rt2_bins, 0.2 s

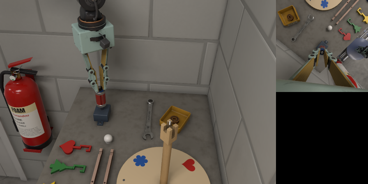R 691 399 167, 0 0 -100, -82 -58 0, 18. Base. Camera 925 -375 756, -9 78 -62, 99 11 0

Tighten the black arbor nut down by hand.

0 128 128 128 128 128 66 241 128 128 128
